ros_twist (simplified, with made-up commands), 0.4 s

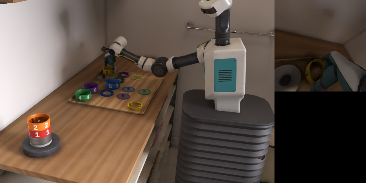R 691 -454 843, 0 0 -100, 70 -71 0, 62, tips 15 -6 124, 15 99 126, 6 43 74, -10 40 66, -21 39 60. Base. Camera 184 1349 1543, 16 -89 -42, -98 -19 4

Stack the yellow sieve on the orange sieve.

twist: {linear: {x: -0.001, y: 0.001, z: -0.011}, angular: {x: 0.00, y: 0.00, z: 0.00}}
gripper: {position: 0.046}
thumb: {thumb_x: 0.001, thumb_y: 0.030, thumb_z: 0.004}
index: {index_x: 0.001, index_y: -0.026, index_z: 0.006}
middle: {middle_x: 0.000, middle_y: 0.000, middle_z: -0.005}
ring: {ring_x: 0.000, ring_y: 0.000, ring_z: -0.005}
little: {little_x: -0.001, little_y: 0.000, little_z: -0.005}
cmd_vel: {linear: {x: 0.000, y: 0.000}, angular: {z: 0.000}}
